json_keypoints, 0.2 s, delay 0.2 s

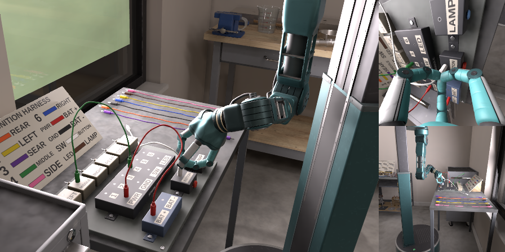R 348 95 874, 50 -4 -86, -42 86 -29, 1, tips 0 -11 137, 5 3 135, -9 5 136. Base. Camera 434 888 1397, -11 -88 -46, -99 9 6
{"arm": {"points": [287.9, 99.7, 977.3, 352.4, 85.6, 876.5, 343.5, 103.7, 870.5], "thumb": [0.0, -10.8, 136.6], "index": [4.7, 2.7, 134.6], "middle": [-8.9, 5.1, 136.1]}, "base": [0.0, 0.0, 0.000]}

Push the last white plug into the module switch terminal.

{"arm": {"points": [255.8, 71.1, 1034.9, 336.7, 67.7, 944.8, 330.3, 100.7, 944.1], "thumb": [0.0, -15.0, 136.5], "index": [12.5, 7.0, 136.2], "middle": [-12.6, 7.1, 136.2]}}
